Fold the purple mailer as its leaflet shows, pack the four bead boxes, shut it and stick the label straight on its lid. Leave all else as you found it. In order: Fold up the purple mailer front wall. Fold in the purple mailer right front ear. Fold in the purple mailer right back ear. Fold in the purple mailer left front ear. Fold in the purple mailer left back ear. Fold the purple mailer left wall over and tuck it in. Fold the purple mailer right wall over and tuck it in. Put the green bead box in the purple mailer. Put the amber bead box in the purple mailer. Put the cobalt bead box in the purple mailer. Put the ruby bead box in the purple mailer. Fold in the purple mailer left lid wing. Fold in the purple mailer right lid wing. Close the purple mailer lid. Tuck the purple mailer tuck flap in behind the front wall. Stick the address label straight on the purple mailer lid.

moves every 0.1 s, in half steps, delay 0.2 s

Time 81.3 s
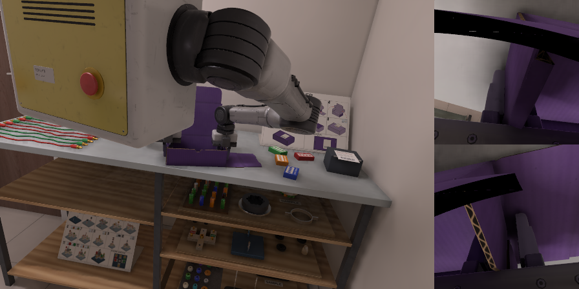C520 R515602489500600501599500513024e562536425 L460601481499600500599501514010e387523498

hold
R503504495 L502520499
R503494495 L499520498
R505486496 L496520498
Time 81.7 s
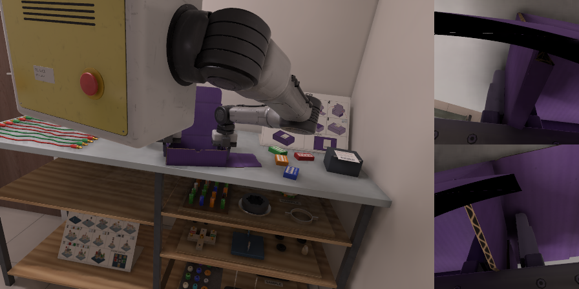C520 R515602489500600501599500513024e562536425 L460601481499600500599501514010e387523498

R504480499
R502486499 L494520500
hold
hold
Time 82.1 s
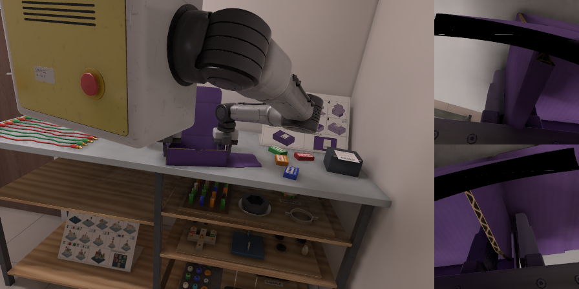C520 R515600489501600500599499513024e563535425 L460601481500600500599500514009e387523498

hold
L496520498500500500500
hold
R496502501
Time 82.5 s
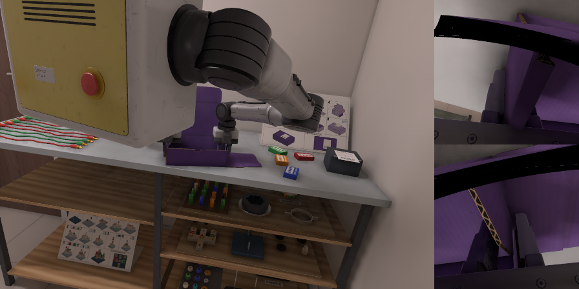C520 R515599489501600500599499513024e563535425 L460601481500600500599500514010e387523498

hold
hold
hold
R502502499500500500493
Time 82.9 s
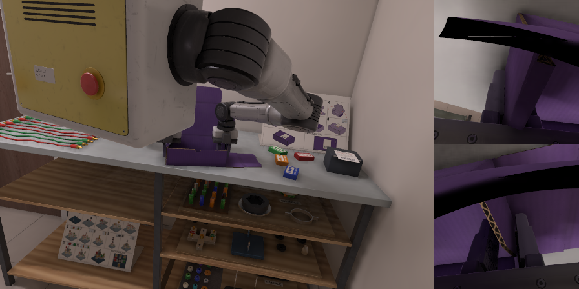C520 R515599489501600500599499513024e562535425 L460601481500600500599500514010e387523498

hold
hold
hold
hold
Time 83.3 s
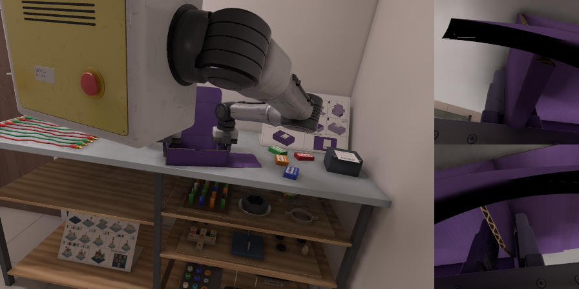C520 R515599489501600500599499513024e562535425 L460601481500600500599500514010e387523498

R499500498500500500493
hold
R499500498500500500497
hold
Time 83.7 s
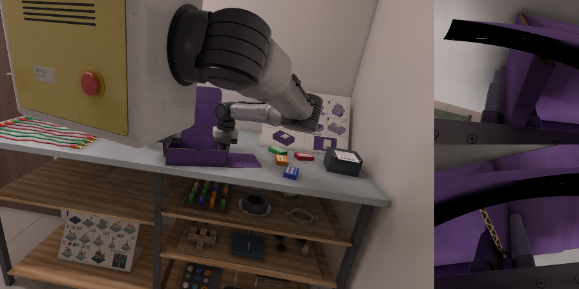C520 R515599489501600500599499513010e562535425 L460601481500600500599500513010e387523498

R500502497500500500497
R500504497
R500510497
R500516497500500500504
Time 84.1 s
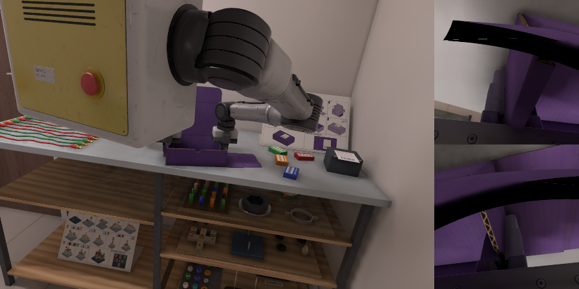C520 R515599489500600500599500513003e562535425 L460601481500600500599500513010e387523498

R500522497
R500528497
R500534497
R500536497
R502530496
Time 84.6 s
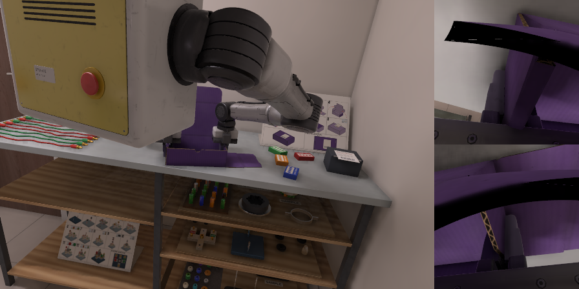C520 R515599489500600500599500513003e562535425 L460601481500600500599500513010e387523498

hold
hold
hold
L495518497
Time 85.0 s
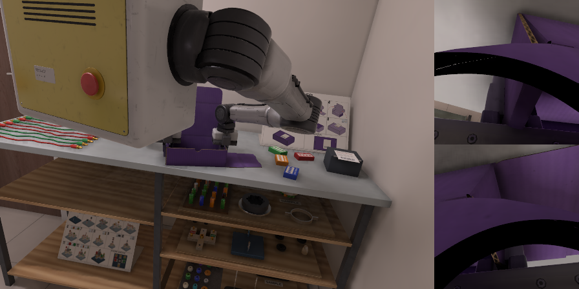C520 R515601490500600501599500514003e562536425 L460601481500600500599500514010e387523498

hold
R500516494499502498521 L495518497498500501505
R500510494
R500506494
hold
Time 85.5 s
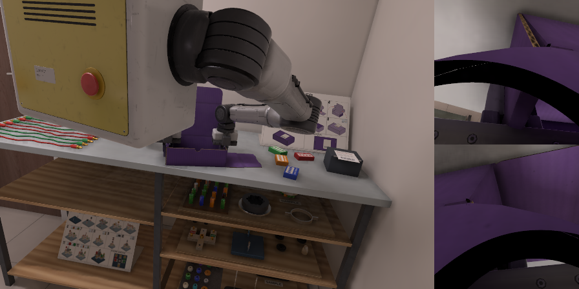C520 R515601490500600501599500513003e562536425 L460601481500600500599500514010e387523498

R500486497
R500454497
R507428499500500500496
R523418502e527452500
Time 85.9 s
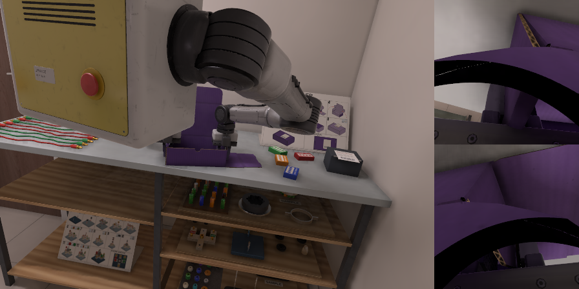C520 R515601489501600500599499513024e562536425 L460601481500600500599500513009e387523498

R548432506498500501496 Le503502500
R579464511
R597496511500500500496
R601518510
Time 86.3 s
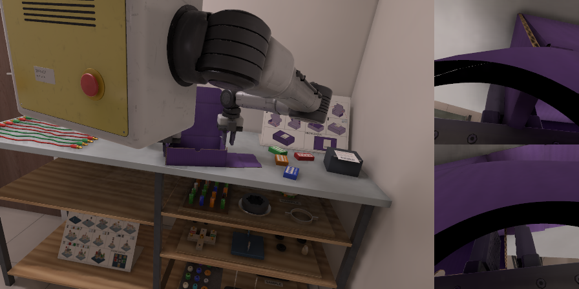C520 R520585490500600500599500513020e568527424 L460601481500600500599500513009e387523498

R597532511500498500496
R594542511
R584548509
R568552508500500497496
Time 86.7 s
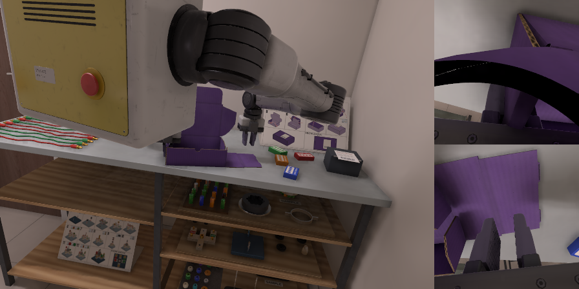C520 R542587493500600500599500514020e573526419 L460601481500600500599500513009e387522498

R541552504
R513546499500500500496
R499534498
R496518498500500500497
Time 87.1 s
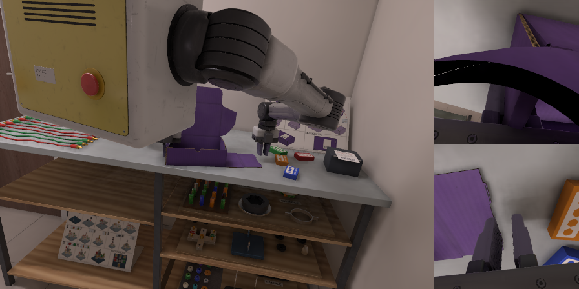C520 R557597495501600500599499514016e572530418 L460601481500600500599500513009e387522498

R499506498500500500497
Re501492502
hold
R499500498500500500497
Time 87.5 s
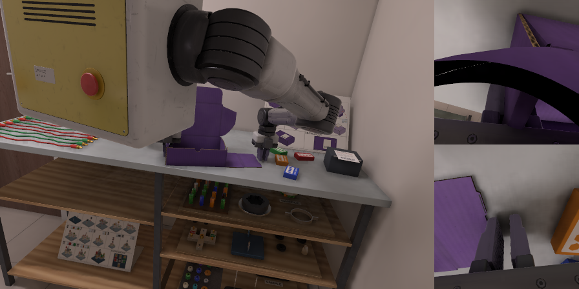C520 R557602495500600500599500514012e571533418 L460601481500600500599500513009e387522498

hold
hold
R492506494
R488510492500502500500
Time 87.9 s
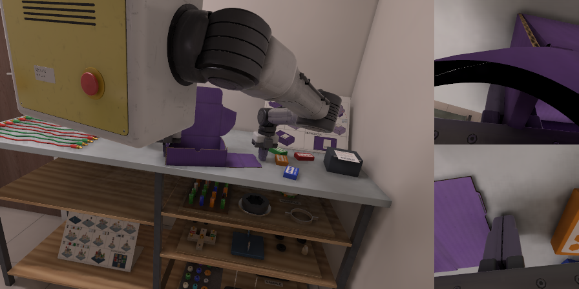C520 R557602495500600500599500514000e571532418 L460601481500600500599500513009e387522498

R488510492
R489504496
R489502496
R489500496
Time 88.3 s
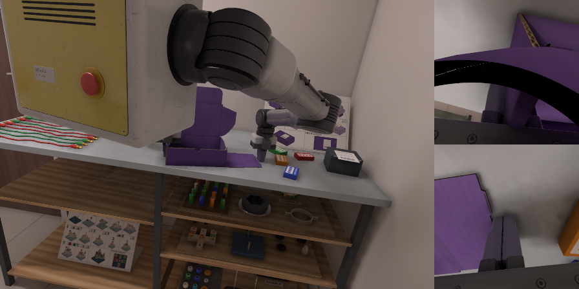C520 R555603494500600500599500513000e571533418 L460601481500600500599500513009e387522498

R489498496
R490494498 L496518498500500500500
R490490498
R487488498
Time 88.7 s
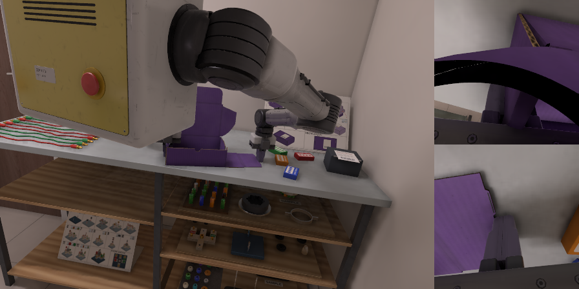C520 R554603494501600500599499513000e571532418 L460601481500600500599500513009e387522498

R487484498497500515500
R485482497496500530500
R482480497496500535500
R479480497496500538500
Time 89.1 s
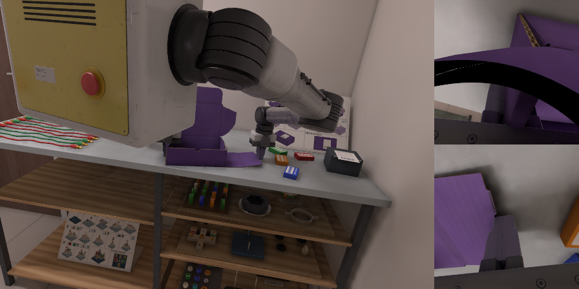C520 R554600494497600500599503513000e572531417 L460601481500600500599500513009e387522498

R473480497494500539500
R470484496494500539500
R464500495496500538500
R457518493498500534500
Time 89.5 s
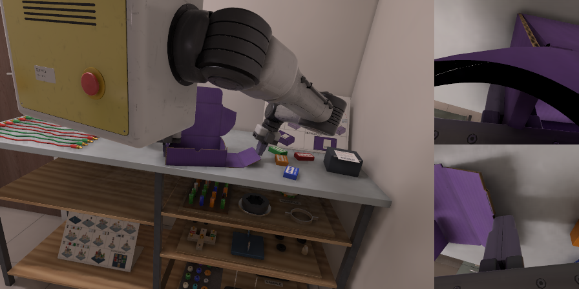C520 R551595494472596496595529512000e572533416 L460601481500600500599500513009e387522498

R457530493497500524500
R459534493497500515500
R457540493
R457534493
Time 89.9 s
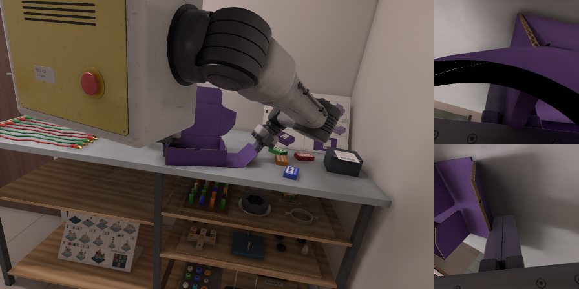C520 R545596493451587494586550512000e570537416 L460601481500600500599500513009e387522498

R480498496502500496500
R486480496501500492500e514482498
R480470496502500487500
R475466495501500483500
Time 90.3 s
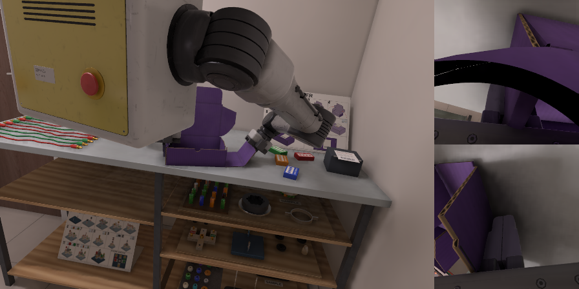C520 R539600492449586493585552512000e568541416 L460601481500600500599500513009e387522498

R468464493503500476500
R465466493505500475500
R475480495501500483500
R486496496
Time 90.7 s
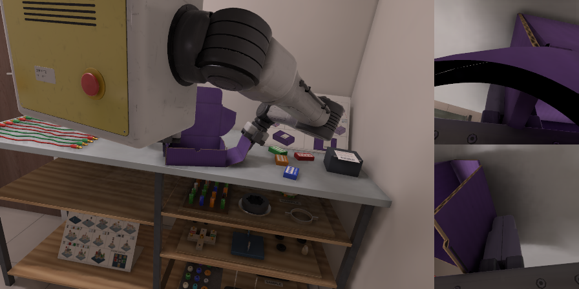C520 R535592492461592495591539512000e572535416 L460601481500600500599500513009e387522498

hold
hold
hold
R483494496501500492540
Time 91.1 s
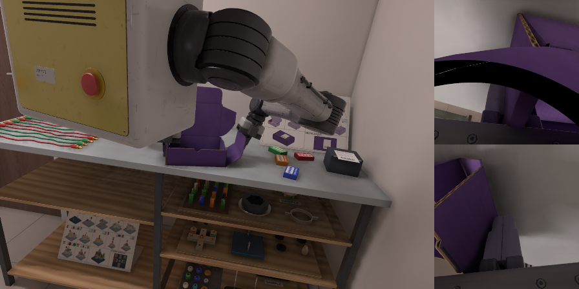C520 R533589491469595496594532512000e572532416 L460601481500600500599500513009e387522498

R475484495503498482540
R471478494503498485540
R471476494501500489540
R469478495500500494540
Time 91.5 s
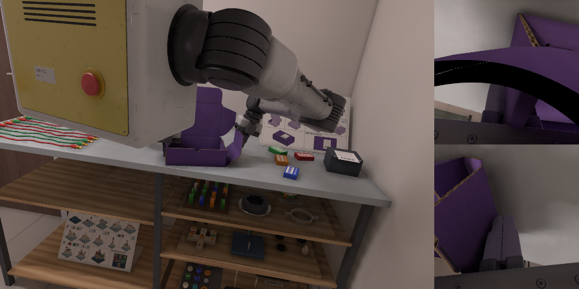C520 R531587491475597497596525513000e572530418 L460601481500600500599500513009e387522498

R468482493499500498540
R466488495500500500540
R464498495
R462508493
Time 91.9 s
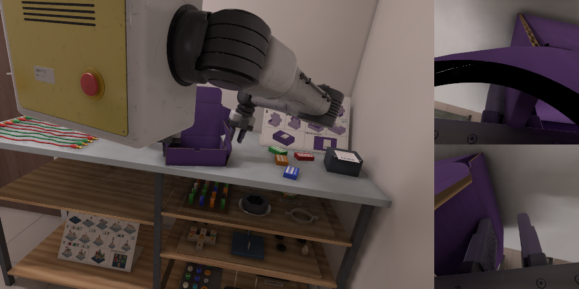C520 R524582490480598497597520513033e571528420 L460601481500600500599500513009e387522498

R458516491
R455520491498500501500e484510512
R458520491e485504513
R473514494e491502508
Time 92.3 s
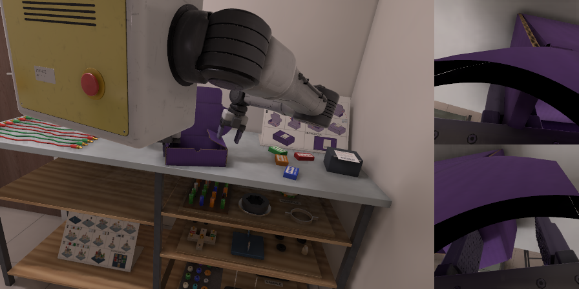C520 R516583489480598498597520514063e569529422 L460601481500600500599500513009e387522498

Re496506501
hold
R500502497
hold
